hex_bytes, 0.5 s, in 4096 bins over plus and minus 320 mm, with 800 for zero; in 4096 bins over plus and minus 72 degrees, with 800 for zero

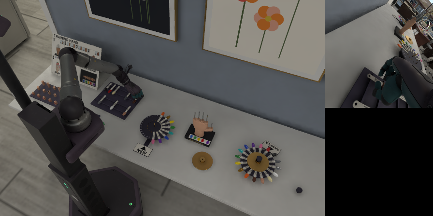R -233 1472 1299, 0 100 0, 87 0 -49, 5, tips 18 32 106, 18 62 108, 6 43 74, -10 40 66, -21 39 59. Base. Camera 1501, -3 78 63, 100 4 0

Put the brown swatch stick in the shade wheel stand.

7F08108517FF7FE80EF0A800800800800800800800800800800800800800800800800800800
